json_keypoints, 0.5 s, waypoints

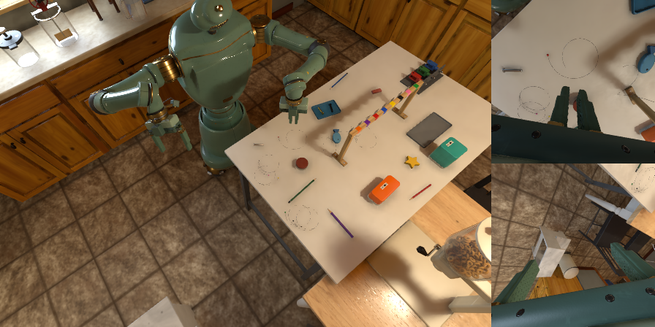R 511 -362 310, 48 -1 -87, 61 73 33, 110. L 555 136 165, 10 2 -99, 66 75 8, 13. Base. Camera 1116 -352 1153, -43 18 -88, 49 87 -6
{"right": {"points": [452.6, -360.6, 415.0, 471.4, -409.1, 288.9, 550.1, -314.8, 331.3]}, "left": {"points": [542.6, 134.0, 284.3, 565.8, 148.8, 166.3, 544.2, 124.0, 163.6]}, "base": [0.0, 0.0, 0.000]}

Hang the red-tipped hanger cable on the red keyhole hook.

{"right": {"points": [452.8, -360.8, 414.7, 471.6, -409.3, 288.5, 550.2, -314.9, 331.0]}, "left": {"points": [541.5, 86.2, 208.3, 546.8, 102.2, 88.3, 540.0, 69.9, 88.3]}}
